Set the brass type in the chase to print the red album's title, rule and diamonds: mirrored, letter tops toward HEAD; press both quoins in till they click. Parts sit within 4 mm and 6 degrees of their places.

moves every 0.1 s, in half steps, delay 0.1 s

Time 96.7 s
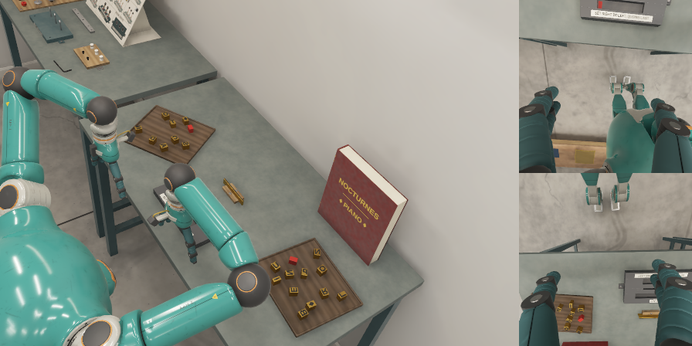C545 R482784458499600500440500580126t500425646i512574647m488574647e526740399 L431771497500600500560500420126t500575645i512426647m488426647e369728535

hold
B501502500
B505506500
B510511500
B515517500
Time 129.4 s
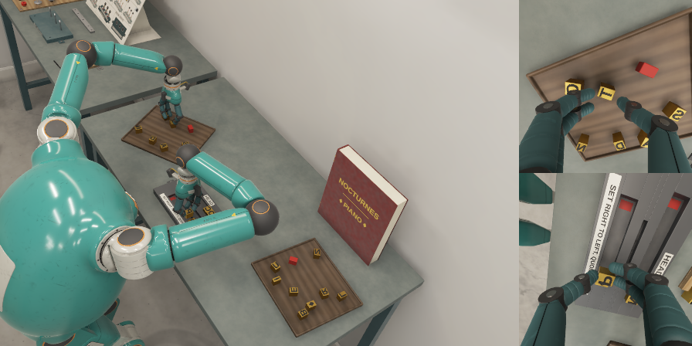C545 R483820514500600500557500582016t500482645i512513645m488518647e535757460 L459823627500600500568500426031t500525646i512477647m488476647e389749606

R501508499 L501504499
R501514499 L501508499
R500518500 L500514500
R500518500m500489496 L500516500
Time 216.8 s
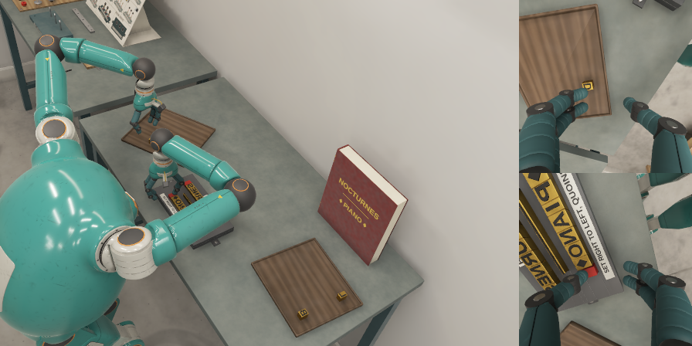C545 R463824533501600501404501473055t500463646i512535647m488535647e521767486 L441805592500600500443500418054t500536645i512465647m488465647e366744601

R507476496t500497500
R514480488t500506499
R530468474499500501500t500509499
R550452459 L500500500
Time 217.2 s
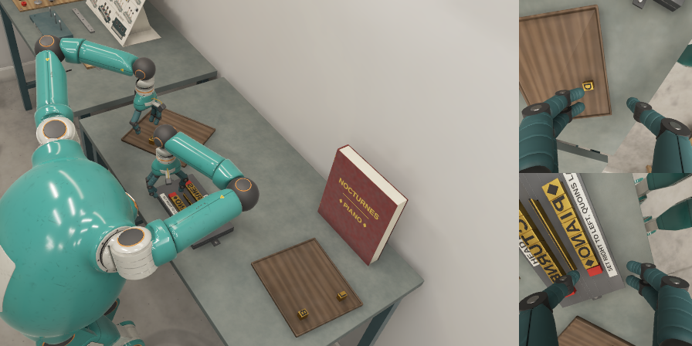C545 R466818531500600500404500473065t500456646i512538646m488537646e523763484 L441804592500600500443500418060t500539645i512462647m488462647e366744601

R561440447
R566436442t500502500
R569434441 L500500500
R566436444e527466416
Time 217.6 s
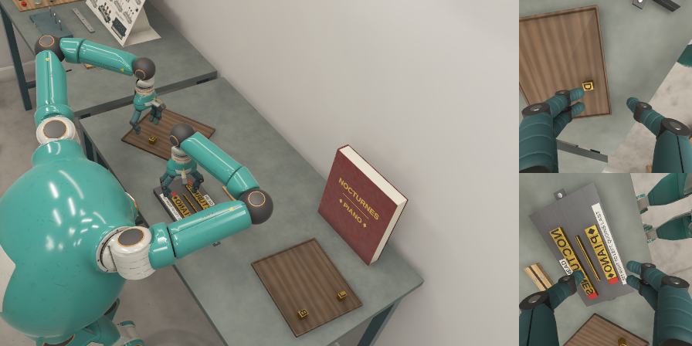C545 R480805519500600501404500473060t500460645i512538646m488537646e531757469 L441804592500600500443500418060t500539645i512462647m488462647e366744601

R558442450e518468426 L500498500
R548452458e512476437
R532470472
R518484487
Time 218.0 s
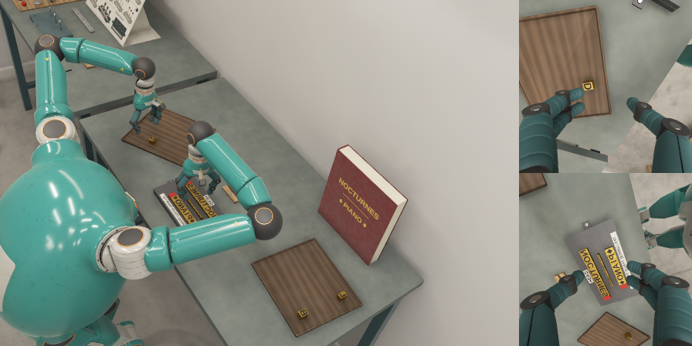C545 R492793509500600501404500473059t500461645i512538646m488537646e536751452 L441804592500600500443500418060t500539645i512462647m488462647e366744601

R508494497 L501502501
R503502500 L500504500
R500504500
hold
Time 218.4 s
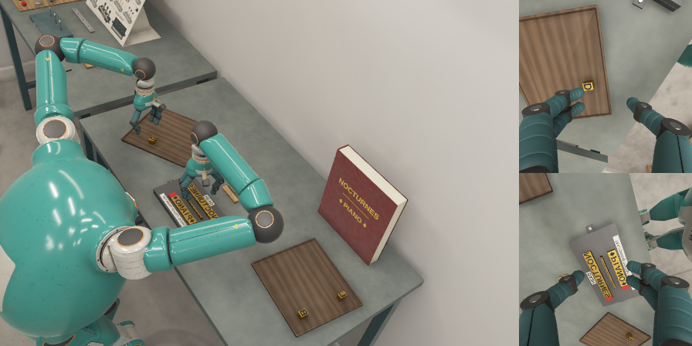C545 R493792508500600500404500473059t500461645i512538646m488537646e536750449 L441804592500600500443500418060t500539645i512462647m488462647e367744601

hold
hold
hold
hold
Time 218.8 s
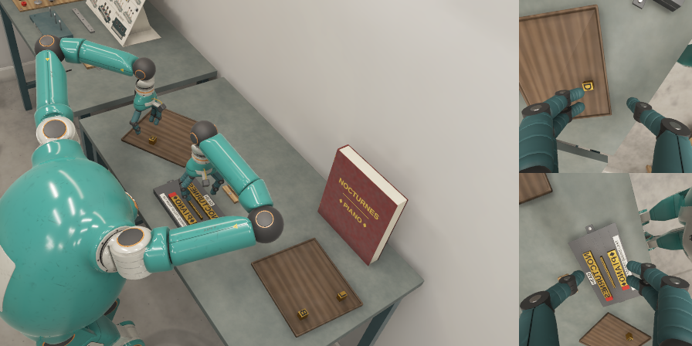C545 R493792508500600500404500473059t500461645i512538646m488537646e536750449 L441804592500600500443500418060t500539645i512462647m488462647e366744601

hold
hold
hold
hold
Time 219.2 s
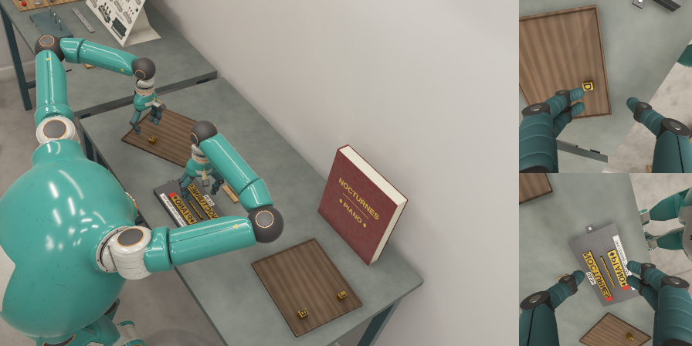C545 R493792508500600500404500473059t500461645i512538646m488537646e536750449 L441804592500600500443500418060t500539645i512462647m488462647e366744601

done
